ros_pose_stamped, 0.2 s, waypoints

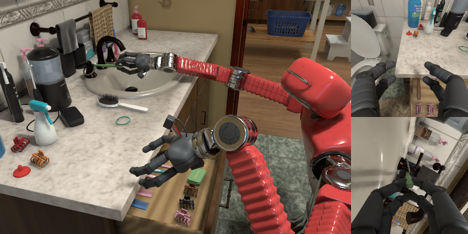R 1006 -245 913, 100 4 -8, 6 43 90, 6, tips 19 -11 146, 18 11 147, -18 5 145, -18 -4 145. L 629 420 937, 85 0 -53, 0 -100 0, 62, tips 18 39 147, 18 -39 147, -18 -39 147, -18 39 147. Camera 413 917 1392, 23 -82 -52, -96 -27 -1
right_pose: {position: {x: 1.0061, y: -0.2453, z: 0.9128}, orientation: {x: 0.383, y: 0.629, z: 0.376, w: 0.563}}
right_gripper: {position: 0.0061}
right_thumb: {thumb_x: 0.0189, thumb_y: -0.0113, thumb_z: 0.1461}
right_index: {index_x: 0.0184, index_y: 0.0107, index_z: 0.1466}
right_middle: {middle_x: -0.0184, middle_y: 0.0050, middle_z: 0.1450}
right_ring: {ring_x: -0.0184, ring_y: -0.0041, ring_z: 0.1450}
left_pose: {position: {x: 0.6286, y: 0.4197, z: 0.9371}, orientation: {x: -0.876, y: 0.001, z: -0.483, w: 0.000}}
left_gripper: {position: 0.0620}
left_thumb: {thumb_x: 0.0184, thumb_y: 0.0390, thumb_z: 0.1467}
left_index: {index_x: 0.0184, index_y: -0.0390, index_z: 0.1466}
left_middle: {middle_x: -0.0184, middle_y: -0.0390, middle_z: 0.1466}
left_ring: {ring_x: -0.0184, ring_y: 0.0389, ring_z: 0.1466}

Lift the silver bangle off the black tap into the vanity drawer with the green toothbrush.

right_pose: {position: {x: 1.0065, y: -0.2434, z: 0.9191}, orientation: {x: 0.381, y: 0.624, z: 0.380, w: 0.567}}
right_gripper: {position: 0.0000}
right_thumb: {thumb_x: 0.0180, thumb_y: 0.0196, thumb_z: 0.1271}
right_index: {index_x: 0.0174, index_y: -0.0342, index_z: 0.1116}
right_middle: {middle_x: -0.0184, middle_y: -0.0329, middle_z: 0.1151}
right_ring: {ring_x: -0.0184, ring_y: 0.0347, ring_z: 0.1141}
left_pose: {position: {x: 0.6288, y: 0.4202, z: 0.9364}, orientation: {x: -0.877, y: -0.001, z: -0.481, w: 0.001}}
left_thumb: {thumb_x: 0.0184, thumb_y: 0.0394, thumb_z: 0.1470}
left_index: {index_x: 0.0184, index_y: -0.0393, index_z: 0.1467}
left_middle: {middle_x: -0.0184, middle_y: -0.0393, middle_z: 0.1467}
left_ring: {ring_x: -0.0184, ring_y: 0.0393, ring_z: 0.1467}
